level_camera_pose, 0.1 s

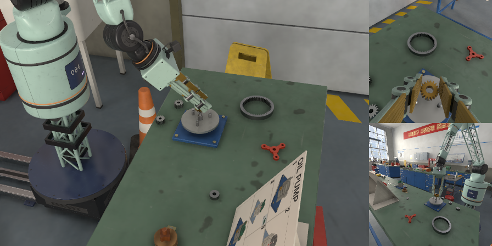R 10 832 1049, 60 79 13, 21 0 -98, 38. Camera 952, -3 66 75, 100 5 0
R503708512560579513521500402038

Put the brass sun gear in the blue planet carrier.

R502708512560579513521500402026
